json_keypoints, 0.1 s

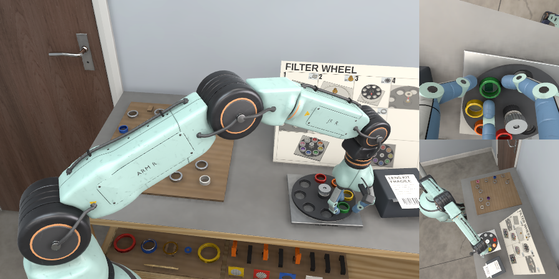R 235 -611 36, 0 1 -100, 39 92 0, 40, tips 0 -28 147, 24 14 146, -24 14 147. Base. Camera -483 -313 829, 78 5 -63, 5 -100 -2
{"arm": {"points": [235.3, -612.1, 156.0, 223.2, -639.1, 35.8, 246.6, -583.7, 36.1], "thumb": [0.0, -28.2, 146.5], "index": [24.4, 14.4, 146.5], "middle": [-24.1, 13.6, 146.6]}, "base": [0.0, 0.0, 0.000]}

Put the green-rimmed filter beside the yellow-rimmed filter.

{"arm": {"points": [235.3, -612.1, 164.0, 223.1, -639.3, 43.8, 246.7, -583.5, 44.1], "thumb": [0.0, -28.9, 146.6], "index": [24.0, 13.7, 146.4], "middle": [-24.8, 14.2, 146.7]}, "base": [-0.1, 0.0, 0.000]}
